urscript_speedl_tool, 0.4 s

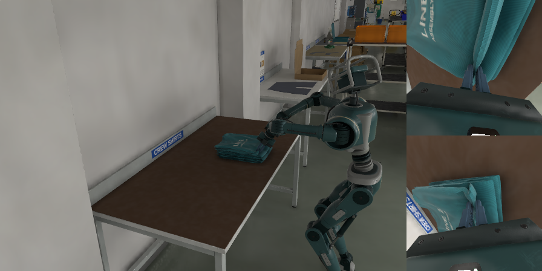R 404 945 2265, -46 86 20, 79 51 -35, 8. L 324 947 2091, -47 86 20, 79 50 -35, 8. Base. Camera 1829, -2 37 93, 100 5 0

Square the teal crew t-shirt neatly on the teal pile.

speedl(in_tool([0.001, 0.006, -0.005, -0.02, -0.01, 0.00]), a=5) # right
rq_move(255) # right
speedl(in_tool([0.000, 0.005, -0.005, -0.02, 0.01, 0.00]), a=5) # left
rq_move(245) # left
set_base([0.000, 0.000, 0.000])
